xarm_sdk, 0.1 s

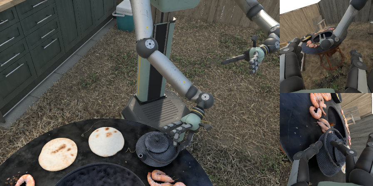R 691 -328 72, 43 -80 -42, -20 -54 82, 20, tips 0 -20 145, 23 102 129, 0 18 147, -23 103 129. L 535 59 273, 13 -98 -13, -92 -7 -39, 126, tips 0 76 145, 23 -74 147, 0 -74 147, -23 -74 147. Camera 1124 -741 850, -67 35 -66, 43 90 4
right.set_servo_cartesian([691.5, -327.8, 71.7, 116.9, -23.1, 16.9])
right.set_gripper_position(135)
right.move_thumb(0.0, -19.8, 145.1)
right.move_index(23.0, 102.0, 129.5)
right.move_middle(0.0, 18.0, 146.6)
right.move_ring(-23.0, 102.6, 129.0)
left.set_servo_cartesian([534.8, 59.1, 273.5, -108.9, -65.5, -155.1])
left.set_gripper_position(850)
left.move_thumb(0.0, 75.8, 144.9)
left.move_index(23.0, -74.1, 146.5)
left.move_middle(0.0, -74.1, 146.5)
left.move_ring(-23.0, -74.1, 146.5)

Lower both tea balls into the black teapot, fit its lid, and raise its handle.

right.set_servo_cartesian([692.9, -329.4, 70.8, 117.5, -23.3, 16.7])
right.set_gripper_position(54)
right.move_thumb(0.0, -16.3, 144.1)
right.move_index(23.0, 101.1, 129.9)
right.move_middle(0.0, 12.5, 145.1)
right.move_ring(-23.0, 101.5, 130.1)
left.set_servo_cartesian([534.8, 59.3, 273.6, -108.8, -65.5, -155.2])
